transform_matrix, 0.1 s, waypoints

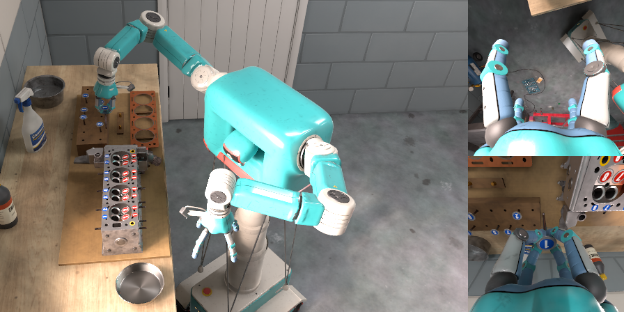R 361 -464 248, 11 -4 -99, 97 21 10, 1, tips 0 -8 121, 7 0 122, 0 7 121, -6 0 122. L 459 277 312, 0 0 -100, 0 -100 0, 126, tips 0 73 123, 73 0 123, 0 -73 123, -73 0 123. Base. Camera 1070 910 1441, -52 -52 -68, -75 66 8
right matrix: -0.206 0.972 0.113 0.361 0.976 0.212 -0.042 -0.464 -0.065 0.102 -0.993 0.248; gripper: 0.001; thumb: 0.000 -0.008 0.121; index: 0.007 0.000 0.122; middle: 0.000 0.007 0.121; ring: -0.006 0.000 0.122
left matrix: 1.000 0.001 -0.001 0.459 0.001 -1.000 0.000 0.277 -0.001 0.000 -1.000 0.312; gripper: 0.126; thumb: 0.000 0.073 0.123; index: 0.073 0.000 0.123; middle: 0.000 -0.073 0.123; ring: -0.073 0.000 0.123
base: 0.000 0.000 0.000

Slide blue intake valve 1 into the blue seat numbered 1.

right matrix: -0.202 0.962 0.181 0.409 0.974 0.217 -0.067 -0.349 -0.104 0.163 -0.981 0.251; gripper: 0.000; thumb: 0.000 0.003 0.114; index: -0.015 0.000 0.106; middle: 0.000 -0.013 0.107; ring: 0.015 0.000 0.106
left matrix: 1.000 0.001 -0.001 0.460 0.001 -1.000 -0.001 0.278 -0.001 0.001 -1.000 0.311
base: 0.001 0.000 0.000
